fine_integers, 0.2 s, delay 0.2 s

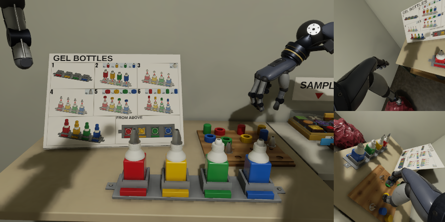R 441 -391 146, 0 0 -100, 64 77 0, 33, tips 15 23 125, 23 71 126, 6 71 125, -10 41 67, -22 39 60. L 523 226 323, 0 0 -100, -100 0 0, 96, tips 15 12 123, 21 -106 124, 4 -106 125, -13 -107 122, -28 -104 102. Base. Camera 201 323 351, 62 -72 -31, -75 -66 2
44058,-39091,14566,10661,29548,65,3293,1475,2275,12476,2344,7070,12560,624,7067,12535,-1022,4055,6651,-2166,3882,5988,52279,22649,32312,22207,-22211,2,9600,1511,1202,12308,2106,-10567,12423,400,-10620,12530,-1251,-10690,12154,-2811,-10438,10221,0,0,0

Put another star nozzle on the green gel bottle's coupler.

43029,-43561,9091,12299,28854,-12,3291,1494,2210,12477,2341,7075,12557,621,7072,12532,-1029,4061,6587,-2136,3875,5992,52299,22664,32302,22213,-22214,0,9600,1511,1202,12308,2106,-10567,12423,400,-10620,12530,-1251,-10690,12154,-2811,-10438,10221,-3,0,-2
